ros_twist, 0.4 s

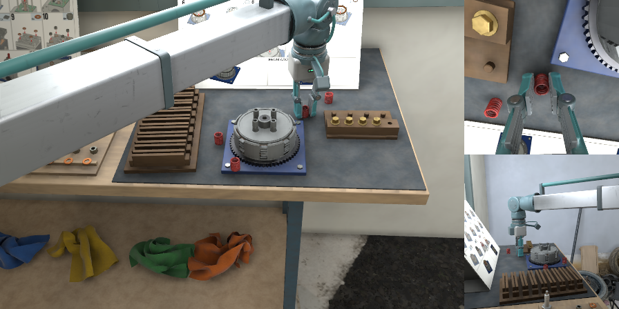R 767 -589 21, 0 0 -100, -26 97 0, 18. Base. Camera -12 -528 581, 74 10 -66, 9 -99 -5

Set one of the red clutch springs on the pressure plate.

twist: {linear: {x: -0.017, y: 0.022, z: 0.091}, angular: {x: 0.00, y: 0.00, z: 0.17}}
gripper: {position: 0.014}
cmd_vel: {linear: {x: 0.000, y: 0.000}, angular: {z: 0.000}}
